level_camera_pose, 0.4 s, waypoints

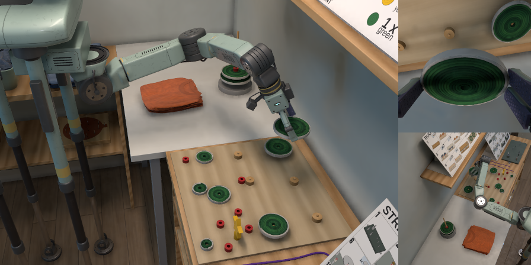R 270 732 1003, 48 88 -1, 2 0 100, 106. Base. Camera 1728, 0 60 80, 100 0 0
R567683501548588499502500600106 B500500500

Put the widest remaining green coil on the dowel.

R557673537546588505490500599096
